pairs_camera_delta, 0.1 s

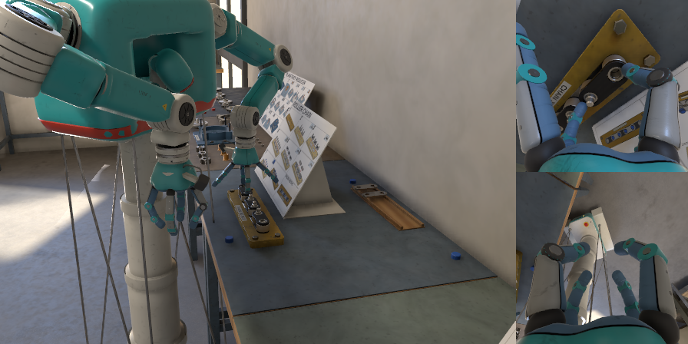R -154 96 904, 0 94 34, -100 -2 4, 44, tips 0 -29 123, 29 0 123, 0 29 123, -29 0 123. L -39 42 1462, -1 94 34, -17 -33 93, 66, tips 0 40 123, 95 0 110, 0 -39 123, -96 0 109. Base. Camera 597, -1 -94 -34

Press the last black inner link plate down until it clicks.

R: position x=+0 y=+0 z=+0 thumb thumb_x=+0 thumb_y=+0 thumb_z=+0 index index_x=-1 index_y=+0 index_z=+0 middle middle_x=+0 middle_y=+0 middle_z=+0 ring ring_x=+0 ring_y=+0 ring_z=+0 | L: position x=+0 y=+6 z=+1 grip=+3 thumb thumb_x=+0 thumb_y=+1 thumb_z=+0 index index_x=+2 index_y=+0 index_z=-2 middle middle_x=+0 middle_y=-2 middle_z=+0 ring ring_x=-1 ring_y=+0 ring_z=-1
